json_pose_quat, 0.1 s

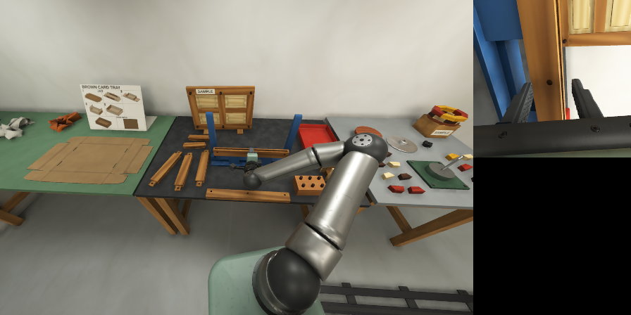R 564 -27 114, 92 -20 -33, 33 -7 94, 50. Base. Head -9 47. Camera 11 137 705, 67 -11 -73, -16 -99 0
{"arm": {"position": [0.564, -0.027, 0.114], "rotation": [0.450, 0.635, 0.513, 0.362], "gripper": 0.050}, "base": [0.000, 0.000, 0.000], "head": [-0.159, 0.819]}

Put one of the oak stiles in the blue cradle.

{"arm": {"position": [0.569, -0.028, 0.117], "rotation": [0.399, 0.668, 0.540, 0.321]}}
